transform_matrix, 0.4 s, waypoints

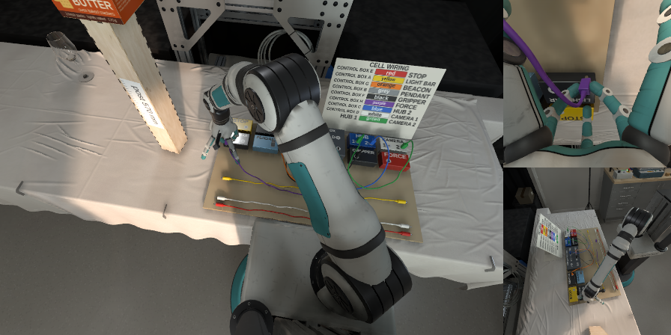R 527 397 76, 5 0 -100, 80 60 4, 110, tips 0 -118 127, 112 -37 129, 9 5 143, -35 48 147, -16 -5 146. Base. Camera 6 200 869, 46 8 -88, 17 -99 0
matrix: -0.595 0.802 0.051 0.527 0.803 0.596 -0.002 0.397 -0.032 0.040 -0.999 0.076; gripper: 0.110; thumb: 0.000 -0.118 0.127; index: 0.112 -0.037 0.129; middle: 0.009 0.005 0.143; ring: -0.035 0.048 0.147; little: -0.016 -0.005 0.146
base: 0.000 0.000 0.000

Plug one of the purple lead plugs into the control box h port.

matrix: -0.595 0.802 0.053 0.527 0.803 0.596 -0.005 0.377 -0.035 0.040 -0.999 0.153; gripper: 0.095; middle: 0.000 0.003 0.140; little: -0.006 0.001 0.141
